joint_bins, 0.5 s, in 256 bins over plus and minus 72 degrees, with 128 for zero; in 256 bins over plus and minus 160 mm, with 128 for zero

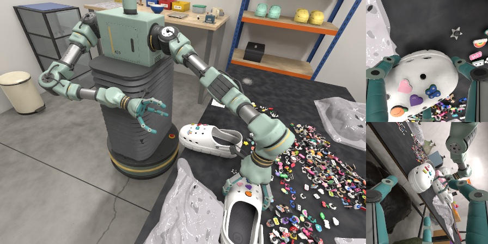R joints 61 4 -100 107 -4 -18 133, 297 298 91, -4 99 -14, 86 11 50, 120, tips 0 -74 146, 50 29 146, -63 37 146. L joints 60 59 -27 38 93 -117 7, 466 695 40, 6 0 -100, -100 0 -6, 115, tips 0 62 147, 59 -34 147, -58 -34 148. Torso joints 167. Camera 847 579 583, -73 -24 -64, -36 93 7

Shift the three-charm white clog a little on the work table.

128 128 128 128 128 128 128 216 128 128 128 128 128 128 128 128 128 128 128 128 128 128 128 128 247 128 148 128 146 119 127 109 119 127 128
